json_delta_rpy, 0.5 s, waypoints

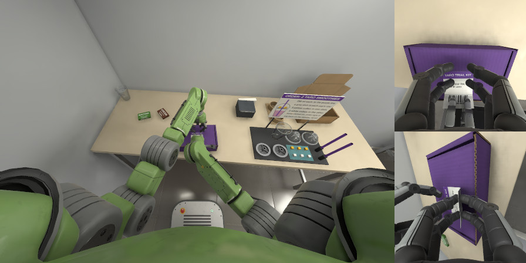R 474 -4 105, 63 -4 -78, -78 4 -63, 0, tips 19 -7 146, 18 5 146, -18 8 144, -18 -5 144. L 559 -1 111, 0 0 -100, 2 -100 0, 23, tips 19 20 146, 18 -20 147, -18 -19 147, -18 19 147. Base. Head 0 57. Camera 103 0 782, 54 0 -84, 0 -100 0

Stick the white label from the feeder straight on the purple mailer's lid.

{"right": {"position": {"x": 1.8, "y": 0.2, "z": 7.3}, "rotation": {"roll": 0.0, "pitch": -4.3, "yaw": 0.0}, "thumb": {"thumb_x": 0.0, "thumb_y": 5.3, "thumb_z": -2.2}, "index": {"index_x": 0.0, "index_y": -6.8, "index_z": -3.0}, "middle": {"middle_x": 0.0, "middle_y": -3.9, "middle_z": -1.4}, "ring": {"ring_x": 0.0, "ring_y": 3.5, "ring_z": -1.3}}, "left": {"position": {"x": 6.0, "y": -0.8, "z": 7.8}, "rotation": {"roll": 0.0, "pitch": -0.1, "yaw": -0.8}, "grip": 0.18, "thumb": {"thumb_x": 0.0, "thumb_y": 0.4, "thumb_z": 0.0}, "index": {"index_x": 0.0, "index_y": 0.4, "index_z": 0.0}, "middle": {"middle_x": 0.0, "middle_y": -1.1, "middle_z": 0.8}, "ring": {"ring_x": 0.0, "ring_y": -0.2, "ring_z": 0.0}}, "base": {"forward": 0.0, "left": 0.3, "turn_left": 0.0}}
